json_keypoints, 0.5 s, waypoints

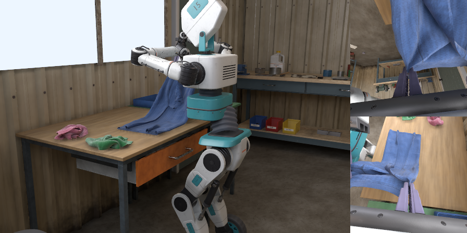R 447 -277 1099, 0 49 -87, 100 0 0, 4. L 262 -265 1093, -1 -81 -59, 100 0 0, 4. Base. Camera -779 1701 1303, 51 -83 -22, -85 -52 0
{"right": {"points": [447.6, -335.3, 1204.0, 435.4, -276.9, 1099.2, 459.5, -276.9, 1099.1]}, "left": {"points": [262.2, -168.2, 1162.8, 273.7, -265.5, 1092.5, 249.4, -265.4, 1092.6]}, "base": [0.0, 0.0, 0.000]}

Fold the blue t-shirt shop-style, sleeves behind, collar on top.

{"right": {"points": [448.7, -325.7, 1283.8, 439.0, -275.0, 1175.0, 459.0, -275.1, 1175.1]}, "left": {"points": [263.9, -159.9, 1229.4, 272.7, -263.1, 1167.9, 252.7, -263.0, 1168.1]}}
